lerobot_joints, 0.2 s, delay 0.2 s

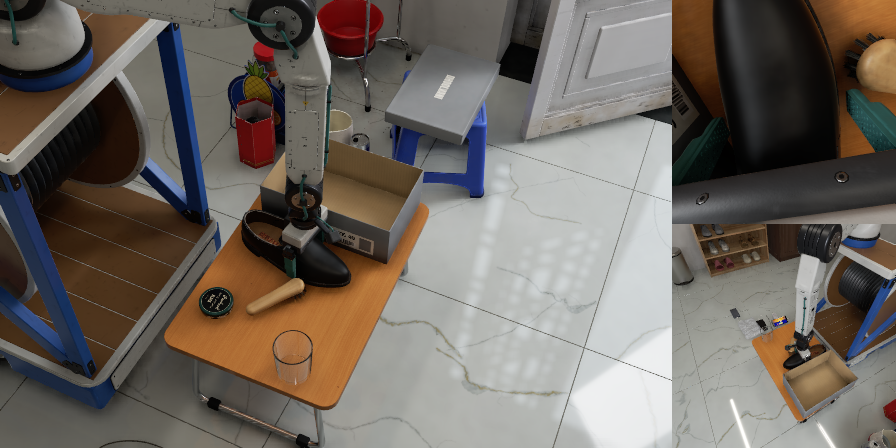R joints -23 92 90 0 -2 30, 653 149 307, 0 0 -100, -10 -99 0, 110. Camera 1188 -877 1749, -27 60 -76, 91 42 1
{"j1.pos": -23.2, "j2.pos": 92.3, "j3.pos": 89.6, "j4.pos": -0.5, "j5.pos": -1.6, "j6.pos": 29.6, "grip.pos": 100}

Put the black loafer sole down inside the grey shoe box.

{"j1.pos": -23.7, "j2.pos": 92.3, "j3.pos": 90.8, "j4.pos": -0.1, "j5.pos": -2.9, "j6.pos": 29.8, "grip.pos": 100}
